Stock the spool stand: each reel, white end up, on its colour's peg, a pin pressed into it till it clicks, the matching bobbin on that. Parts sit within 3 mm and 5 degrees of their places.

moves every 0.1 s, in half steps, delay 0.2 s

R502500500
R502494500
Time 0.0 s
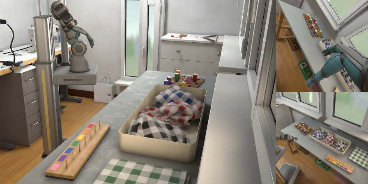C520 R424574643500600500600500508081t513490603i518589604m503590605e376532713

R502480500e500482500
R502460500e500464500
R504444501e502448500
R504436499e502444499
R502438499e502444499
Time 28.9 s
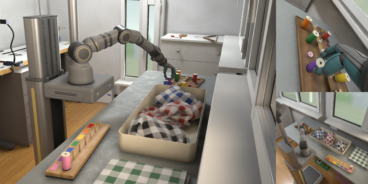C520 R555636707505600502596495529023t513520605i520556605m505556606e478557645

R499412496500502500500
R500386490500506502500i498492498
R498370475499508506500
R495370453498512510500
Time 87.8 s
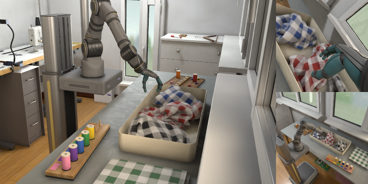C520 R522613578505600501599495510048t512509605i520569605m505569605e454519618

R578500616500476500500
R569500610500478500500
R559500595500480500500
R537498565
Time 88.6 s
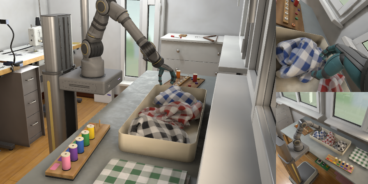C520 R540613606504600501596495529048t512509605i520569605m505569605e460519623

hold
hold
hold
R499502498
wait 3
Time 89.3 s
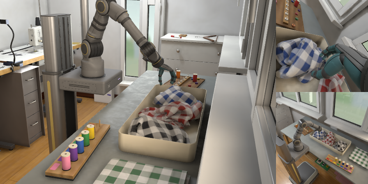C520 R539614605505600501595495529048t512509605i520569605m505569605e460519623

B500501500
B504508500
B511522500
B519537500
B523546500
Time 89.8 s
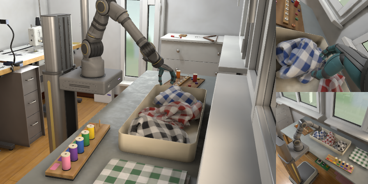C520 R541613607505600502595494529048t512509605i520569605m505569605e462519626

B524548500
B521543501
B515531501
B507515500
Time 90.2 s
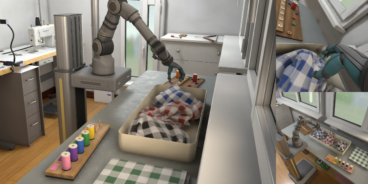C520 R557614623505600501595495529048t512509605i520569605m505569605e476519640

hold
hold
hold
hold
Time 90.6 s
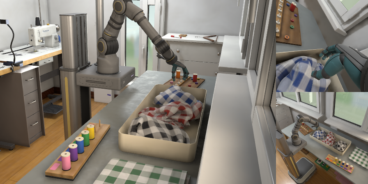C520 R559614626505600501595495529048t512509605i520569605m505569605e479519643

hold
hold
R508498533500494500500
R518498568500488500500
R527498608500480500500
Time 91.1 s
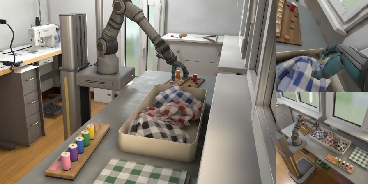C520 R559614626505600501595495529048t512509605i520569605m505569605e479519644

R529498625500476500500
R530498637500474500500
R527498641500474500500
R526498643500474500500
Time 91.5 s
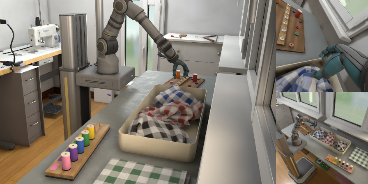C520 R563613643505600502592495539048t512509605i520569605m505569605e481518648

R524498642502472500500
R522498642502472500500
R520498643502472500500
R518498643500474498500
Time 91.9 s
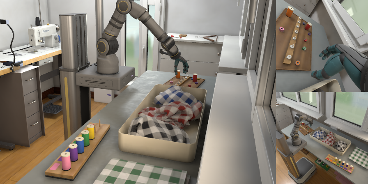C520 R567613666504600502585495553048t512509605i520569605m505569605e485519652

R518498643500474498500
R518498643500474498500
R518498643502474500500
R516498644502474500500
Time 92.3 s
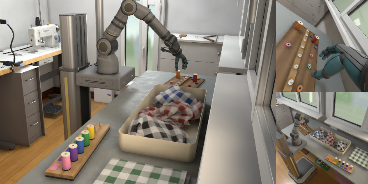C520 R570613690504600503576495565048t512509605i520569605m505569605e490521658

R516500644502474500500
R516500642500474498500
R516504642500472498500
R516510642500472498500
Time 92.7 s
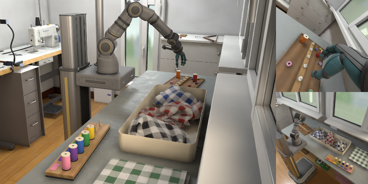C520 R573613713503600504565495576048t512509605i520569605m505569605e497525666

R515522638500474500500
R515544630500474500500
R513562614502476500500
R508572582502480499500
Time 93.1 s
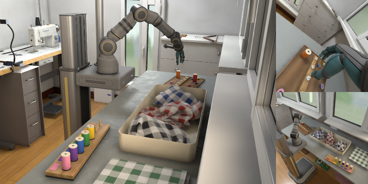C520 R575615737502600504553495585048t512509605i520569605m505569605e504534678

R504570549502486499500
R501548519
R500526506
hold
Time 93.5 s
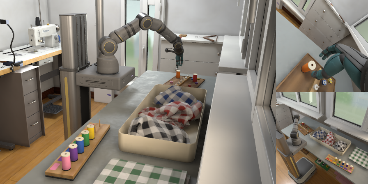C520 R577627750502600505543495590048t512509605i520569605m505569605e511545683

hold
hold
R499516496t500503500i500497500m500497500
R499532496t500505500i500495500m500495500
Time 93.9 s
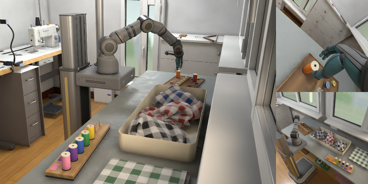C520 R577629751502600505543495590048t512509605i520569605m505569605e511546683

R499540496t500505500e511522507
R500534498t500505500i500496500m500495500
Rt500504500i500496500m500495500
Rt500504500i500496500m500495500
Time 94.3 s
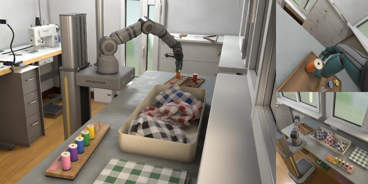C520 R577634750502600505543495590038t513514605i520564605m505564605e512548684

Rt500504500i500496500m500495500
Rt500504500i500496500m500495500
Rt500505500i500496500m500495500
Rt500505500i500496500m500495500
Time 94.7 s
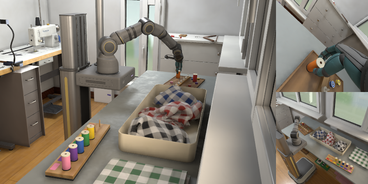C520 R577635750502600505543495590028t513518605i520559605m505558605e513549684

Rt500500499i500496501m500501500
R500496498t500504499i500501500m500498499
R500476498t501511498i499498499m500495498
R500448498t501516496i499495498m500492497
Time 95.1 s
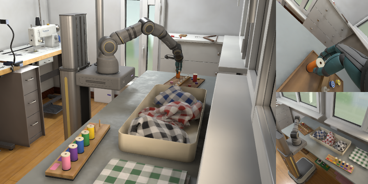C520 R577635750502600505543495590026t513518604i520557606m505557605e513549684

R499410496500504500500t501513497i499495499m500494498
R497384487500510500500m500493498
R495376462500518500500i499494499
R495382431500524500500
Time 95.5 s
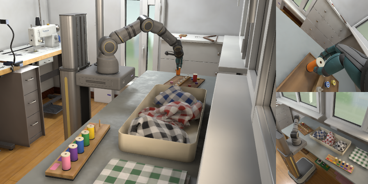C520 R577627750502600505543495590023t513521604i520558605m506556605e511545684

R492406399500528500500
R492430376500528500500t500513497m499492497
R489456361500528502500t500515496i500493498
R487474354500528502500t500516496i499492498m499491497
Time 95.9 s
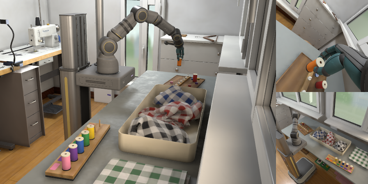C520 R576607737504600505557494582023t513521604i520557605m506556605e499529677

R488488351500530502500
R486494350500530500500i499493498
R486498350500530500500
R488500351500528500500
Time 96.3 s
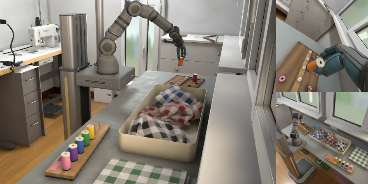C520 R574604713504600504569494572023t513521604i520557605m505556605e491521667

R488500351500528502500e462480472
R488500351500528502500
R488500351498530501500
R486500350498530500500
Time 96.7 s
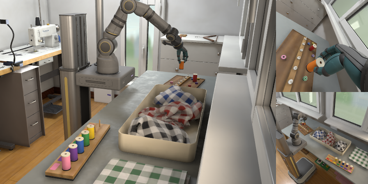C520 R572604689504600504580494560023t513521604i520557605m505556605e485517661

R484500350500530500500
R482500351500530500500
R477500352500530502500
R473500353500530502500
